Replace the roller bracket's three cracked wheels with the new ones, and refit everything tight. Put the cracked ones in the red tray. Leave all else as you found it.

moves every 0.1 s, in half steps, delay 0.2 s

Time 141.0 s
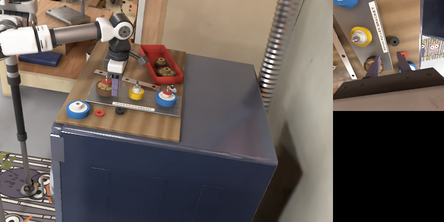C537 R482677502500600500491500400045e399629475

R463550467
R483536483
R494520494
R500508500
R500504500
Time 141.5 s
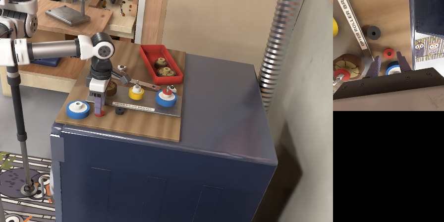C537 R472688493500600500491500400045e384637473

hold
hold
hold
R500510500
R500518502
R500520502
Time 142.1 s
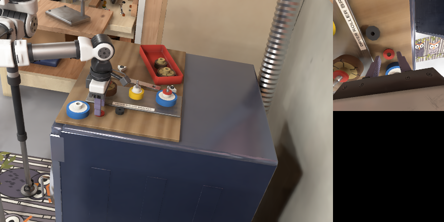C537 R472689493500600500491500400045e384637473

R500516500
hold
R500504500
hold
R500500500500500500460
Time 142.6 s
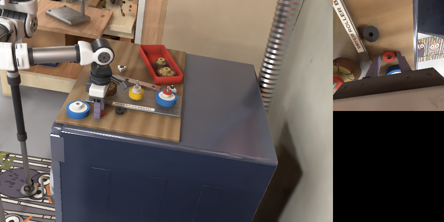C537 R472693493500600500491500400045e384639473

R500500500500500500460
R500500500500500500460
hold
R500500500500500500466
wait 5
R502480502
R510458508
R529438525
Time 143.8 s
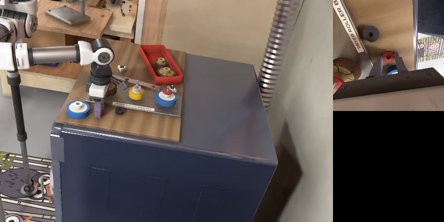C537 R472693493500600500491500400033e384639473

R549432544
R566430558
R572432564
R576438568
R576442570
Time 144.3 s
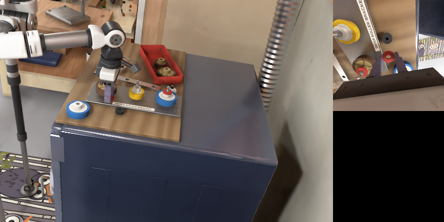C537 R481679500500600500491500400033e394631474

R572452566
R564468556
R541504537
R519536517
R506554504e504534490
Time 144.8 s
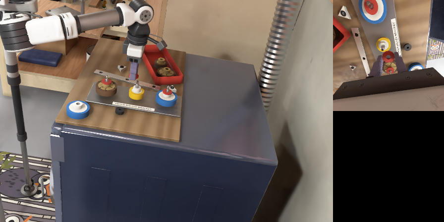C537 R499665517500600500491500400033e416622482

R502554500
R500548502
R500536500
R500524500
R500510500
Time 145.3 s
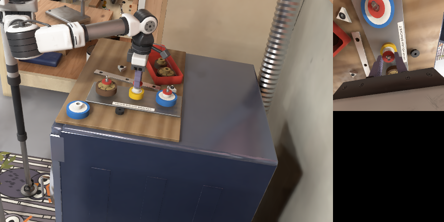C537 R501676519500600500491500400033e420628481

hold
hold
hold
R500500500
hold
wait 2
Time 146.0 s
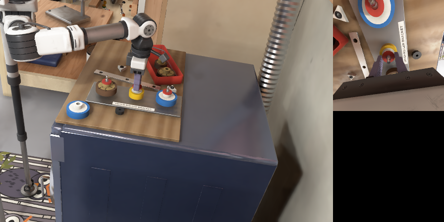C537 R501679519500600500491500400033e419629480

R500500500500500500512
hold
hold
hold
hold
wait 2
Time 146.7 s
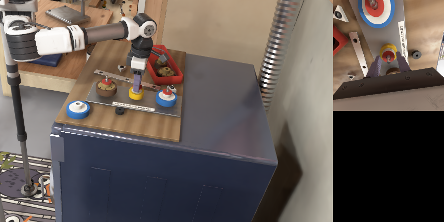C537 R501679519500600500491500400045e419629481

hold
R500478500
R500454500
R498428500
R490420500
R462436503
R426464506
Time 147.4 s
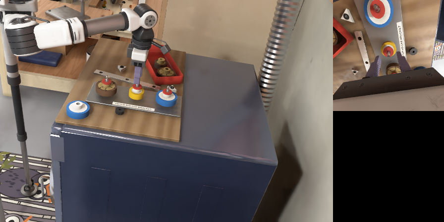C537 R501669519500600500491500400045e419626482

R398494509
R390512509
R406530509
R432540506
R466556505
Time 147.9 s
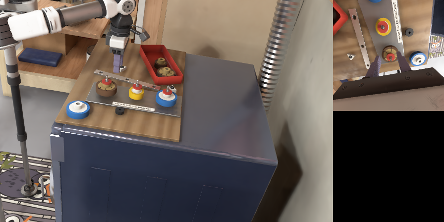C537 R480664521500600500491500400045e404621479

R488566502
R498558500
R500540500
R500520500
hold
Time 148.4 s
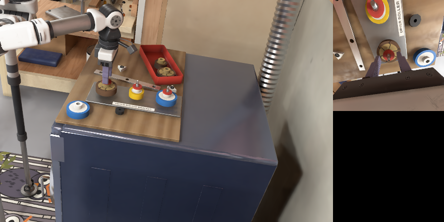C537 R474677521500600500491500400045e396628475

hold
R500498500500500500460
R500498500500500500460
R500500500500500500460
R500500500500500500461
hold
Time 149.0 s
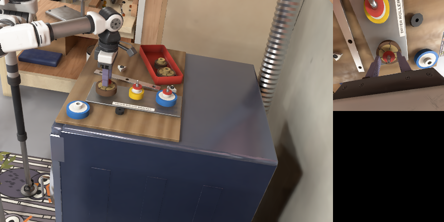C537 R474679522500600500491500400039e396629475

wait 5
R500482500
R500464500
R500444500
R496440500
R478462501
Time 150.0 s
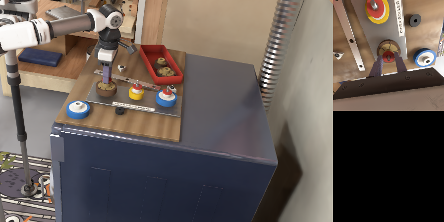C537 R474675521500600500491500400033e396627476

R456496505
R434530508e444524490
R424552510500500500500e434538488
R426570510
R436580510
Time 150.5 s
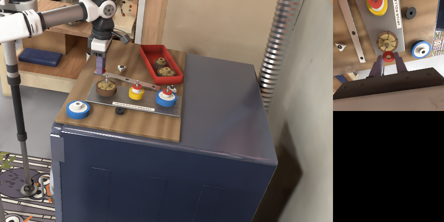C537 R466670522500600500491500400033e389625476

R458580507500500500500
R478572503
R492554502
R498536502500500500512
R500516500
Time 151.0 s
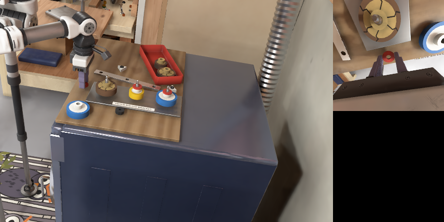C537 R453688524500600500491500400033e377636474

hold
hold
hold
hold
hold
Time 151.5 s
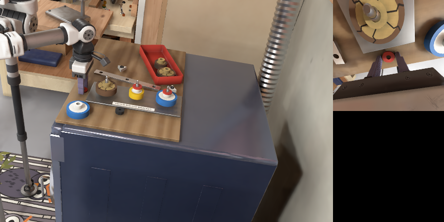C537 R452693524500600500491500400044e377638473

hold
R502480500
R508456498500500500495
R528430495
R548416492
R566410492
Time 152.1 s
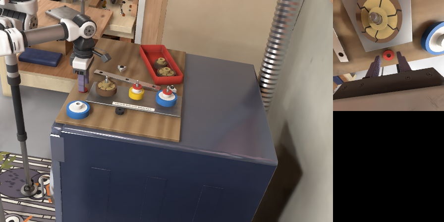C537 R453687524500600500491500400045e377636474

R572414490
R572428492
R564450492
R542496495
R520540497
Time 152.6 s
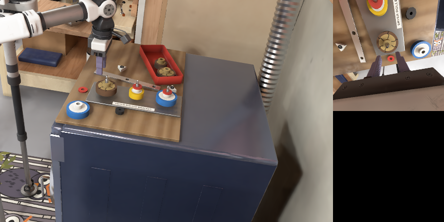C537 R470667522500600500491500400040e391625476

R504570498
R500576500
R500560502
R500538502
R500516500
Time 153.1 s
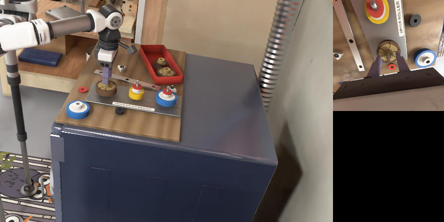C537 R474679521500600500491500400040e396628475

hold
hold
R500500500500500500460
hold
hold
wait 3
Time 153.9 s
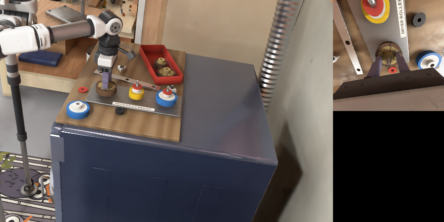C537 R474682522500600500491500400034e396630475

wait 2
R500478500
R500452500
R500418498
R500398498e504462512
R500402502
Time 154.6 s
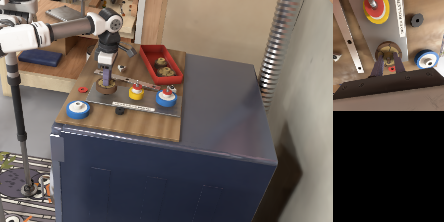C537 R474678521500600500491500400027e396628475

R504422510
R519454535
R536480563
R549500588
R555504598
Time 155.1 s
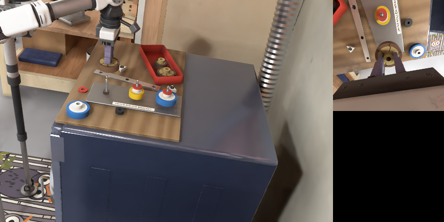C537 R475657524500600500491500400027e399619479

R557506604
R559506606e605500541
R559510606e613518546
R559512604502500500500
R557512604
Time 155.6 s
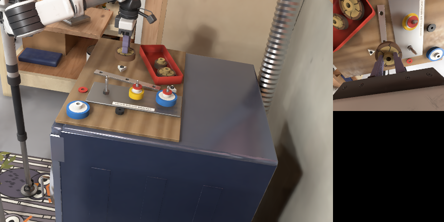C537 R488658548500600500491500400027e422614488

R557510604
R557512604
R557516604
R557518604
R557520602
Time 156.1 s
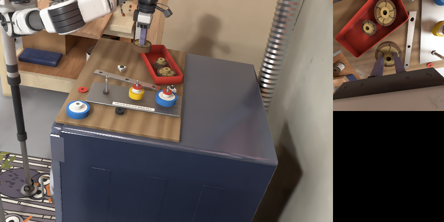C537 R503661574500600500491500400027e446615504

R553526596
R547532584500500500500
R530544555
R515558524
R504574504
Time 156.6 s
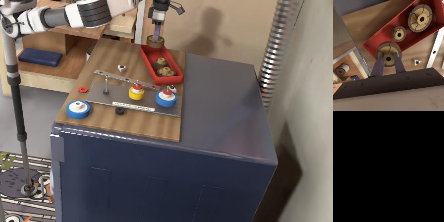C537 R516667599500600500491500400027e463617526

R502580500
R500566500
R500542500500500500513
R498518500
hold
